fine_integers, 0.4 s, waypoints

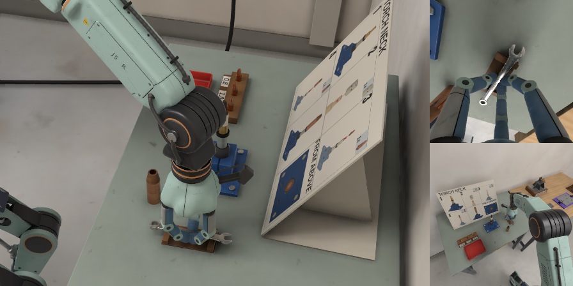R 494 -296 24, 0 0 -100, -17 -98 0, 3, tips 0 -17 147, 5 3 145, -5 3 145. Camera 526 -1018 907, 0 73 -68, 100 3 4
49419,-29551,2419,31262,-2721,16,339,0,-1725,14662,492,333,14520,-485,334,14549

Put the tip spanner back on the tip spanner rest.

49390,-29528,1986,31261,-2698,35,1866,0,446,13471,-1759,-994,12711,1873,-1034,12610
